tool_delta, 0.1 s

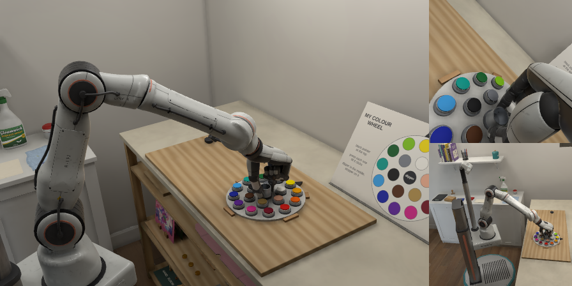R 107 756 1193, 1 100 0, 70 -1 71, 17, tips 19 40 177, 21 92 178, 9 64 89, -14 61 79, -31 59 73. Base. Camera 805, -3 44 90, 100 7 0

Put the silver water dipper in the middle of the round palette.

R500500500500500500503t500498500i500502500m500500500r500500500l501499500 B500500500
